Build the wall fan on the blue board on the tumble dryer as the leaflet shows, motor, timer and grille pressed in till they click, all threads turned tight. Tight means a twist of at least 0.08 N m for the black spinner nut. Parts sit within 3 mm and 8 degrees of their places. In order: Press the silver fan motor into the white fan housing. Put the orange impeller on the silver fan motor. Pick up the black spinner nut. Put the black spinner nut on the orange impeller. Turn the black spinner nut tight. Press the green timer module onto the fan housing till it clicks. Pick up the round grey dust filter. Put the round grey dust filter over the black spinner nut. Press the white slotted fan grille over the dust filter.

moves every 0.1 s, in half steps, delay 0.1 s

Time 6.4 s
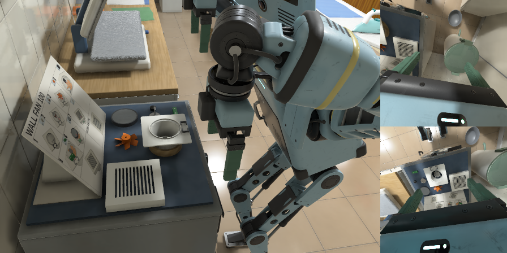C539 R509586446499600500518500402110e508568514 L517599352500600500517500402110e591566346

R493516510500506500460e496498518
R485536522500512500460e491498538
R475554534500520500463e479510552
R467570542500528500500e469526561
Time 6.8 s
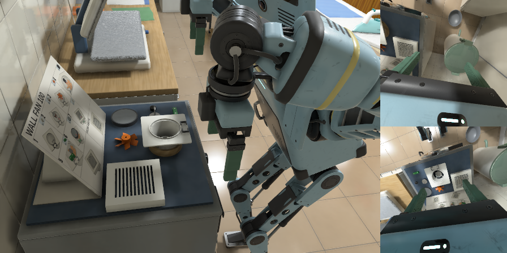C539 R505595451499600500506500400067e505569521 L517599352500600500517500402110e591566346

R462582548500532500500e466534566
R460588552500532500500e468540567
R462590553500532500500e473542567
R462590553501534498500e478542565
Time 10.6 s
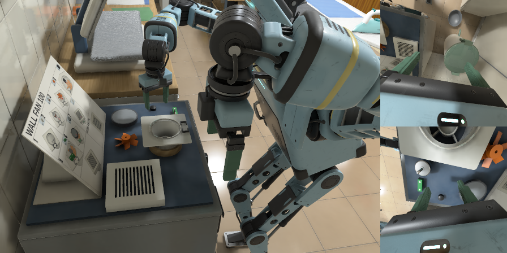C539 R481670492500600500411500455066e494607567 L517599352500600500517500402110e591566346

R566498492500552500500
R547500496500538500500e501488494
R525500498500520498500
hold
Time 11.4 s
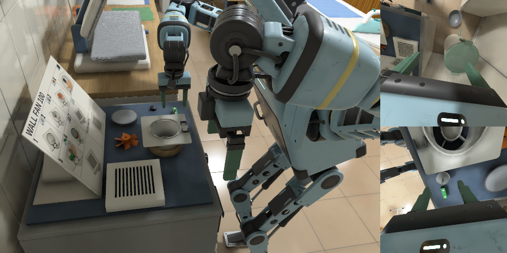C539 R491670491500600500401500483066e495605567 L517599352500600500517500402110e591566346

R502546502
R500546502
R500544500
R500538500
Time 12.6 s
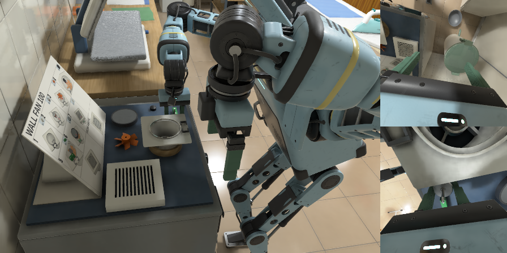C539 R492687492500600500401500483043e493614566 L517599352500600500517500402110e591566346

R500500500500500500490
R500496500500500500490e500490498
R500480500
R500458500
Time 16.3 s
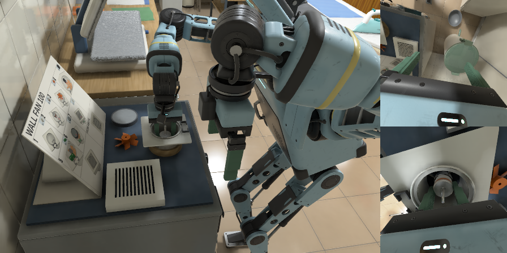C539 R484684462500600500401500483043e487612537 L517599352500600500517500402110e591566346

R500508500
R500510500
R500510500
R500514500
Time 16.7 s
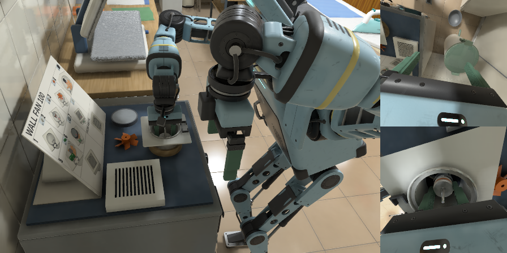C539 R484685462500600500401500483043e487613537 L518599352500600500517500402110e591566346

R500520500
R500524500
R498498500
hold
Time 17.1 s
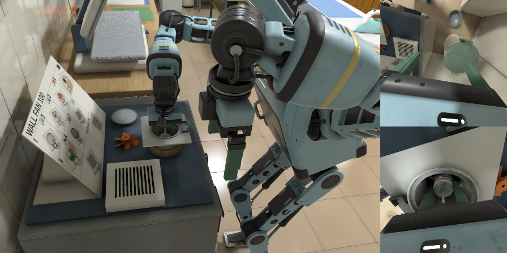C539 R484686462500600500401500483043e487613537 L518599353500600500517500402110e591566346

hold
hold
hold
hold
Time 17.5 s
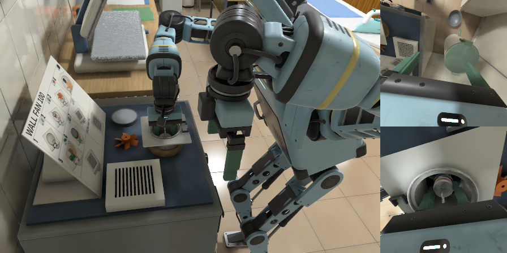C539 R484686462500600500401500483043e487613537 L517599352500600500517500402110e591566346

R500500502500500500511
hold
hold
hold
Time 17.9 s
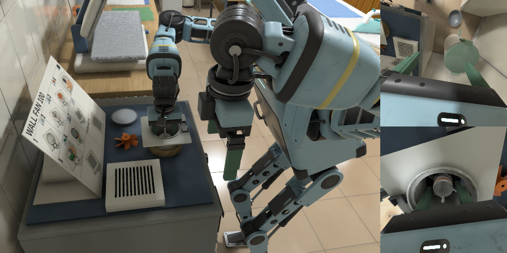C539 R484686462500600500401500483054e487613537 L517599352500600500517500402110e591566346

R500498500
R500482500
R500460500
R500438500
R496424499500502498497
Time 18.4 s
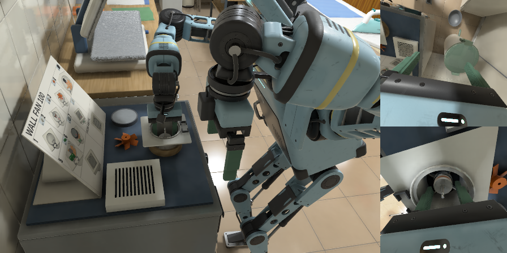C539 R484680462500600500401500483054e487609538 L517599352500600500517500402110e591566346

R478430500500510498497
R453446501500518500500
R421470501502532500500
R396492503502542500500e499498480
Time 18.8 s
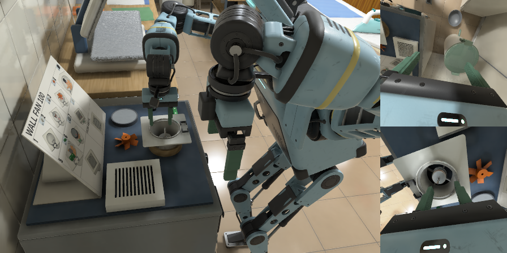C539 R477666462500600500400500493051e488604537 L517599352500600500517500402110e591566346

R388506504500546500500
R392510503500546500500
R414530504502538500500
R443550503502524502500
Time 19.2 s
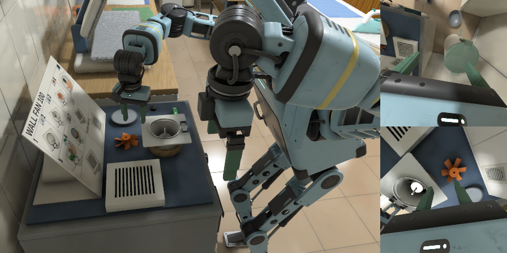C539 R454667463501600500404501527051e487608530 L517599352500600500517500402110e591566346

R469554501500512502500
R490546500
R498526500
hold
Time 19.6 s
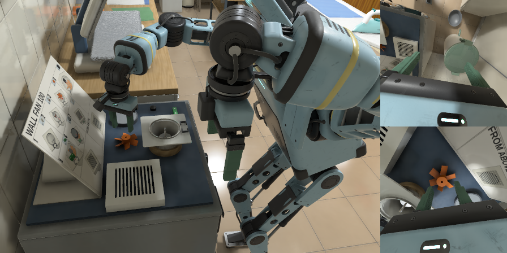C539 R448677463501600500406501535051e487613528 L517599352500600500517500402110e591566346

R500502498
hold
hold
hold
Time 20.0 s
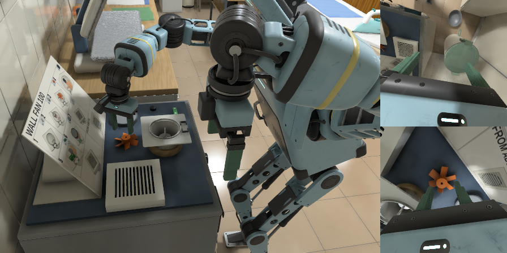C539 R448678463501600500406500534051e487613528 L517599352500600500517500402110e591566346

R506514503
R509528506
R507534505
R506530503
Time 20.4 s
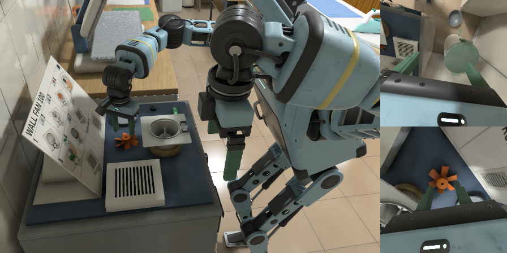C539 R449682464501600500406500534051e486615529 L517599352500600500517500402110e591566346

R504528501
R502524500
R500516500
R498504500500500502460
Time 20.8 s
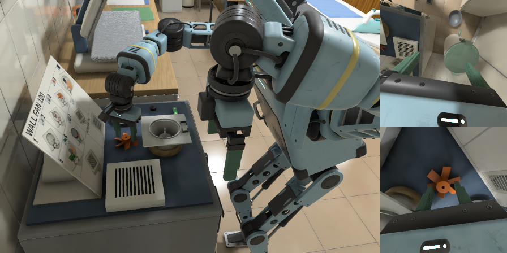C539 R450687464501600500406501534051e486618529 L517599352500600500517500402110e591566346

R500500500500500502460
R500500500500500500460
R500500500500500500463
hold
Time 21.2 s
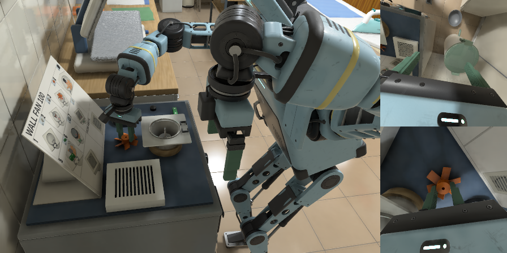C539 R450687464500600500406500534030e486618530 L517599352500600500517500402110e591566346

hold
R500496500
R500480500500496500500
R498456500500492500500
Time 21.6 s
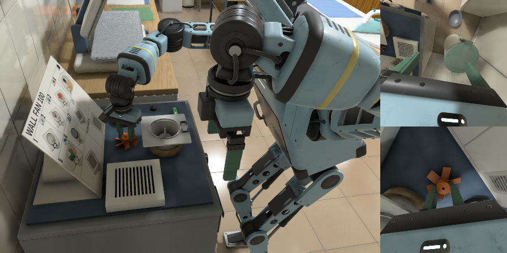C539 R450684464500600500405500533030e486617530 L517599352500600500517500402110e591566346

R498428500500490500500
R506410499500486498500
R531410499500476498500e506446513
R559424495500470500500
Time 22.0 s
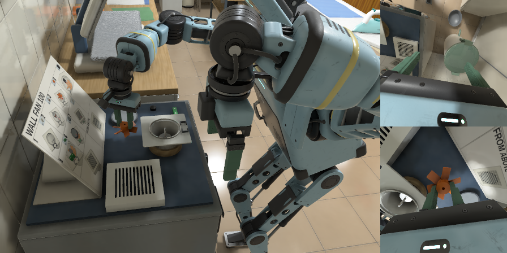C539 R452668464500600500402500522030e487608532 L517599352500600500517500402110e591566346

R586456494500466500500
R603486492500464498500
R605498493500466498500
R594500493500470498500
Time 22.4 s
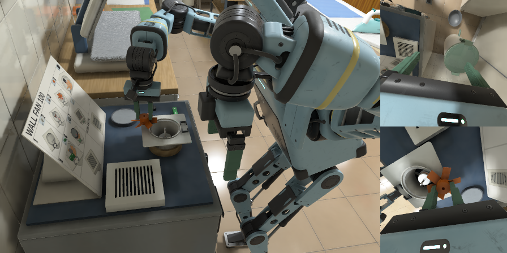C539 R473662462500600500400500495030e488602537 L517599352500600500517500402110e591566346

R572502495500476498500
R549502498500484498500e502492500
R525500498
R506500499498498500500
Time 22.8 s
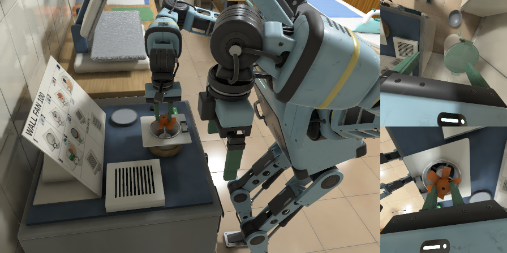C539 R485663462500600500401500483030e489601538 L517599352500600500517500402110e591565346

hold
hold
hold
R500504498
R500510498
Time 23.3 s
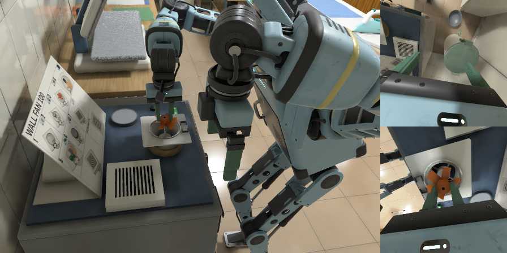C539 R484663462500600500402500483030e489601538 L517599352500600500517500402110e591565346

R500512500
R500512502
R498512502
R498510500
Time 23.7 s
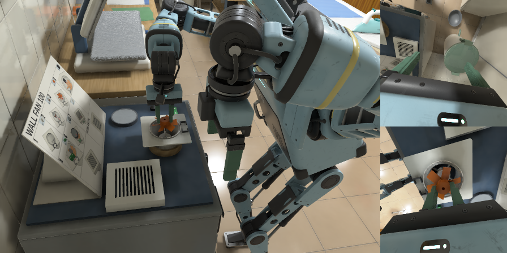C539 R484665462500600500402500483030e488603538 L517599352500600500517500402110e591565346

R500510500
R502512500
R500512500
R500510500
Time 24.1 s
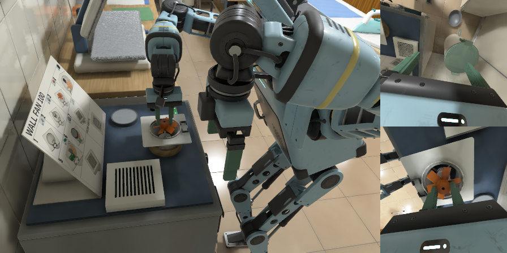C539 R484668462500600500402500483030e488604538 L517599352500600500517500402110e591565346

R500510500
R500512500
R498512498
R500512500
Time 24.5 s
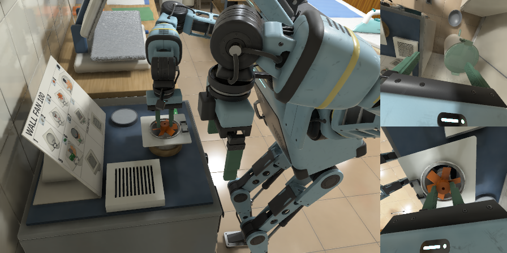C539 R484670462500600500402500483030e488605538 L517599352500600500517500402110e591565346

R500510500
R498510500
R498512500
R498512500
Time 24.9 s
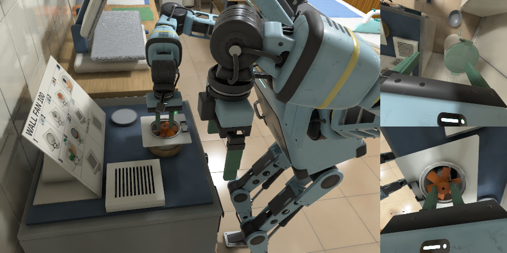C539 R484673462500600500402500483030e487607538 L517599352500600500517500402110e591565346

R498512500
R500512498
R500512498
R498510500
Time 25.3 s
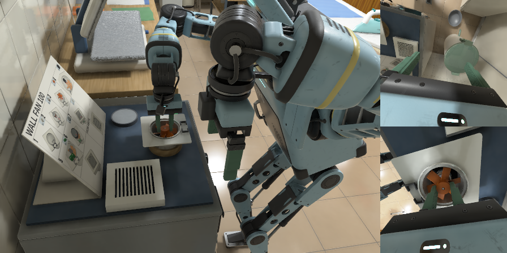C539 R484675462500600500402500483030e487608537 L517599352500600500517500402110e591565346

R498510500
R498512500
R498512500
R498510500
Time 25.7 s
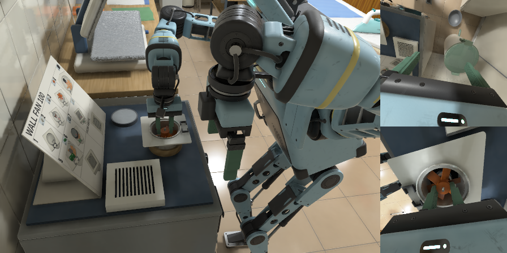C539 R484677462500600500402500483030e487609537 L518599352500600500517500402110e591565346

R498512500
hold
R498500500
hold
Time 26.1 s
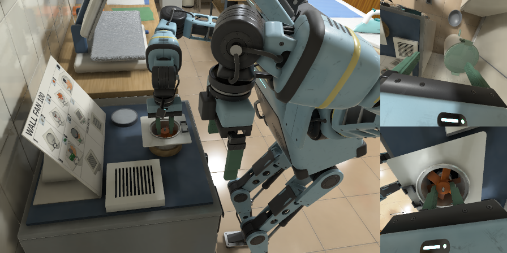C539 R484677462500600500402500483030e487609537 L517599352500600500517500402110e591565346

hold
hold
hold
hold
R498502500500500500516
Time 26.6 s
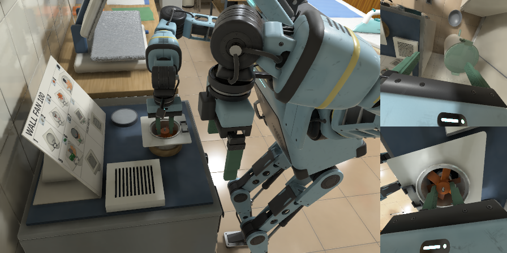C539 R484677462500600500402500483030e487609537 L517599352500600500517500402110e591565346

hold
R500500500
hold
R500496500
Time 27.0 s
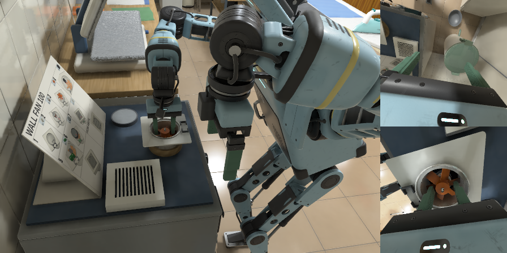C539 R484677462500600500402500483046e487609537 L517599352500600500517500402110e591565346

R500478500
R500456502500498500500
R495446515500484500500
R490450535500466500500
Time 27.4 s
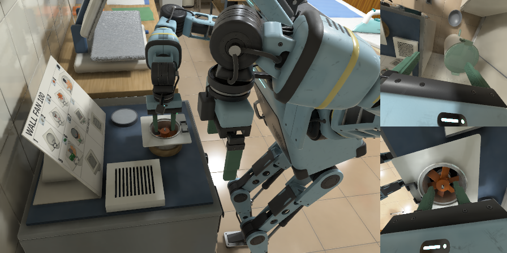C539 R484671462500600500402500480046e488605539 L517599352500600500517500402110e591565346

R482470560500444500500
R477492579500424500500
R474500585500416500500
R474502587500414500500e520508576
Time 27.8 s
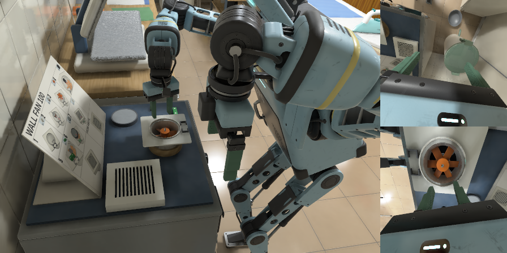C539 R479665479500600500427500432046e490606555 L517599352500600500517500402110e591565346

R474502587500414500500e524508575
R476500587502414500500e527508571
R476502587502414500500e530510568
R474502585500414500500e532510564
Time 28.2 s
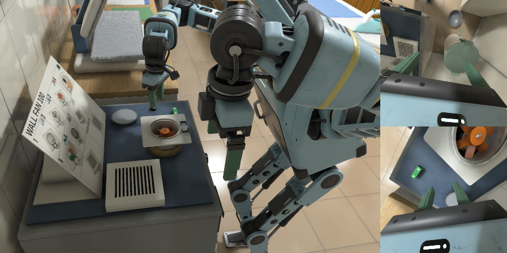C539 R473666498499600500483500401046e496608571 L517599352500600500517500402110e591565346

R475508579500416498500
R478518571500420498500
R485538552500444500500
R490554535502470500500
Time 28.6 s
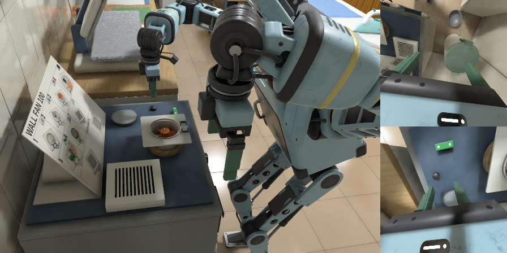C539 R469670513500600500537500407046e502612582 L517599352500600500517500402110e591565346

R495554519502488500500
R499542506
R500526500
hold
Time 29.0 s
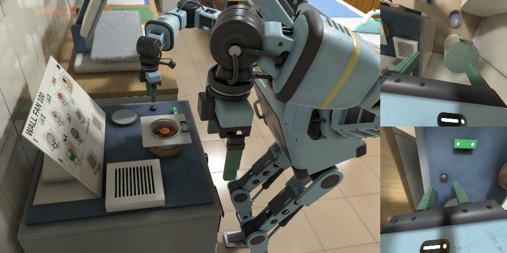C539 R468679515500600500542500409046e502617583 L517599352500600500517500402110e591565346

hold
hold
R504514499
R506530499
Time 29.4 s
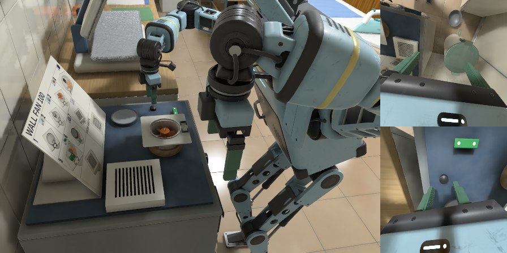C539 R469682515500600501542500409046e502617583 L517599352500600500517500402110e591565346

R506538501
R504536501e498508498
R502532500
R500526500
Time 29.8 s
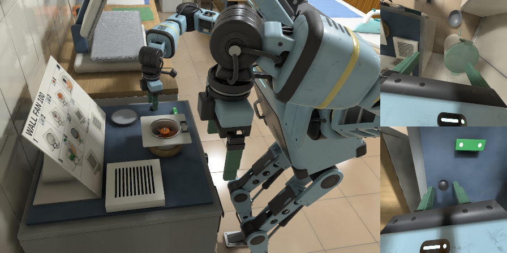C539 R469689515500600501542501409046e502620583 L517599352500600500517500402110e591565346

R500516500
R500504500500500500460
R500500500500500500460
R500500500500500500460
hold
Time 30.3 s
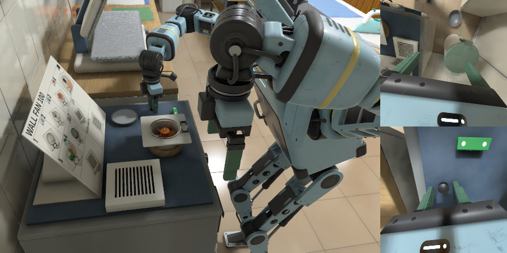C539 R469691515500600501542500409045e502621583 L517599352500600500517500402110e591565346

hold
R502500500500500500462
hold
hold
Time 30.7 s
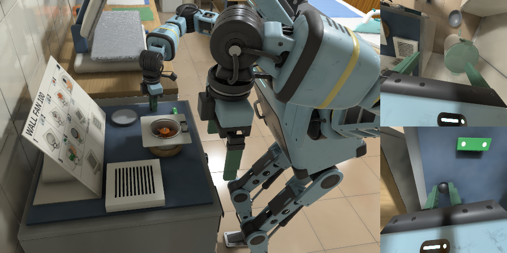C539 R469691515500600501542500409024e502621583 L517599352500600500517500402110e591565346

R498496500
R498476500500496500500
R500452498500492500500
R504424490498488500500
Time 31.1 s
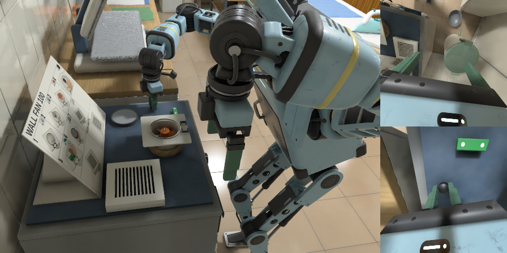C539 R469685515500600500545500410024e502619583 L517599352500600500517500402110e591565346

R505406479500482500500
R512412449500476500500e481458469
R521434418500472500500e467462444
R527464397500472500500e456476420
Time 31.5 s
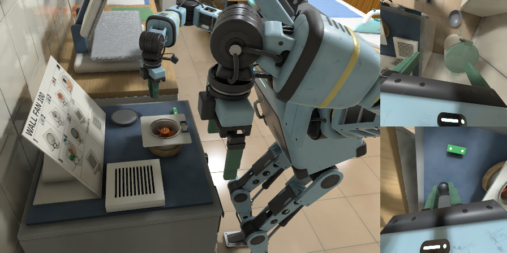C539 R473666502499600500561500421024e499610577 L517599352500600500517500402110e591565346

R531488385500474498500e454488407
R531498383500476500500e458492398
R531500385498476500500
R530502389498478500500
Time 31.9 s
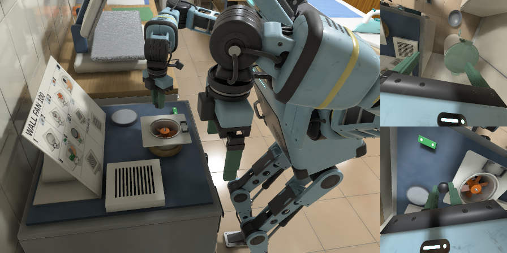C539 R479666479500600501574500432024e490608555 L517599352500600500517500402110e591565346

R528502401498480500500
R521500422498484500500
R514502450500488500500
R508502477
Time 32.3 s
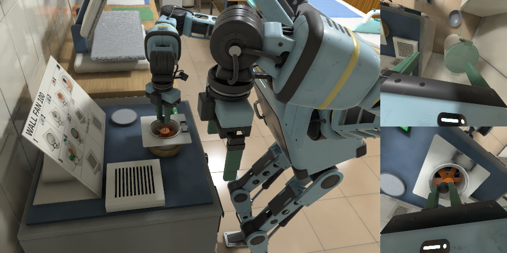C539 R484666462500600501582500443024e487609539 L517599352500600500517500402110e591565346

hold
R500500500
hold
hold
R500504500
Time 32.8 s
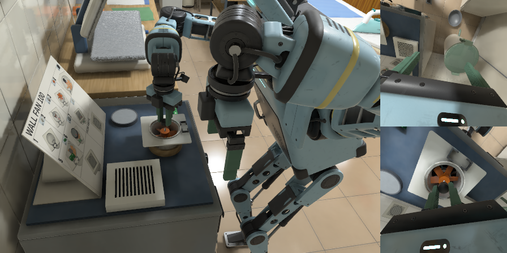C539 R484666462500600501582500442024e487609538 L517599352500600500517500402110e591565346

R500510500
R500512498
R502510498
R502510498498500502500
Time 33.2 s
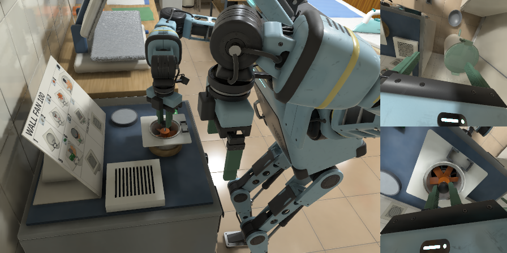C539 R485668461500600501582500442024e487610538 L517599352500600500517500402110e591565346

R500510500
R500508500500506500500
R500506500500512500500e500496498
R500506500500526500500
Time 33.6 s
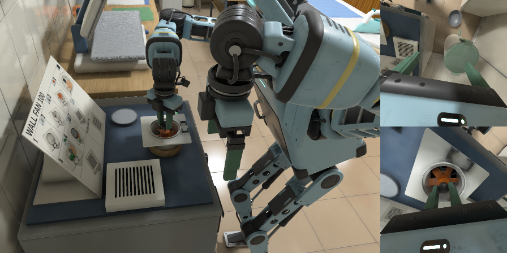C539 R485670461500600500579500439024e487611538 L517599352500600500517500402110e591565346

R500506500500540500500
R500506500500550500500
R500508500500556500500
R502508500500556498500
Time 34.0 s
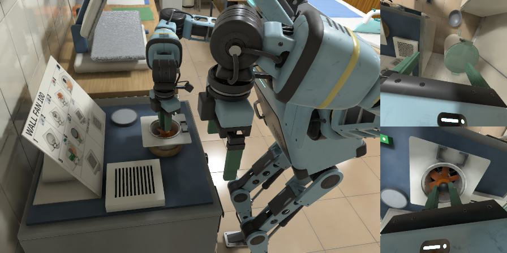C539 R485672461500600500547500412024e487611538 L517599352500600500517500402110e591565346

R502508500500556498500e500496498
R500508500500556500500
R500506498500552500500
R500506498500540500500
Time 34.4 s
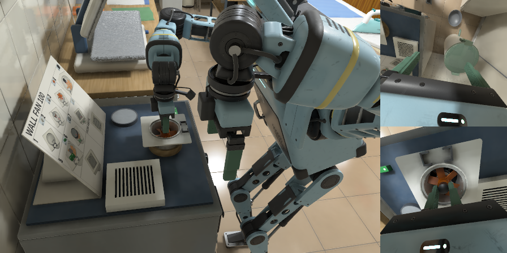C539 R485673461500600500513500401024e487610537 L517599352500600500517500402110e591565346

R500508500500528500500
R500508500500514500500
hold
hold
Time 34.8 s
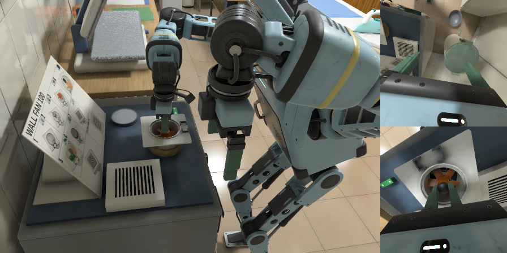C539 R485673461500600500500500400024e487610537 L517599352500600500517500402110e591565346

R500508500500530500500
R500508500500564500500
R500508500500586500500e500494498
R500506500500600500500e501492496
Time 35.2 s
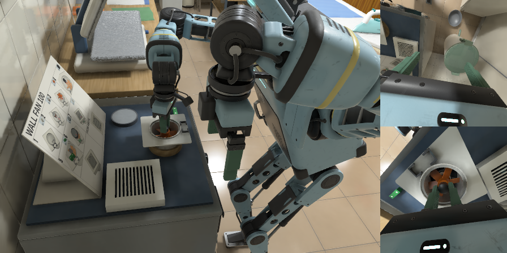C539 R485673461500600500460500408024e487609537 L517599352500600500517500402110e591565346

R500506500500606500500
R500506500500606500500
R500506500500608500500e501492494
R500506500500608500500
